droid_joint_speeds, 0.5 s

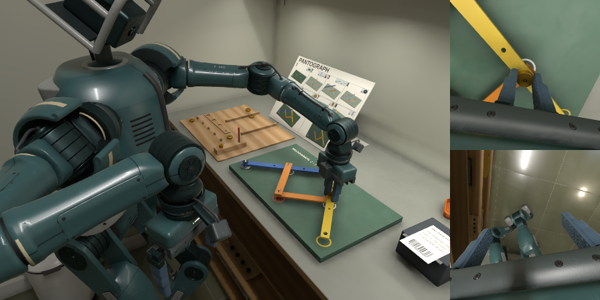R joints 127 81 -113 132 -77 96 -106, 311 -313 231, -1 0 -100, -38 -92 0, 110. L joints 85 19 -102 59 93 -76 73, 583 136 60, 0 0 -100, 54 -84 0, 24. Torso joints 395. Base. Camera 466 -663 676, -20 83 -52, 97 22 -3

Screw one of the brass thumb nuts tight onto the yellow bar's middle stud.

[0.00, 0.00, 0.00, 0.00, 0.01, 0.00, 0.00, 0.00, -0.01, 0.00, 0.02, 0.00, -0.02, -0.01, -2.17, 1.00, -0.002, 0.000, 0.000, 0.000]
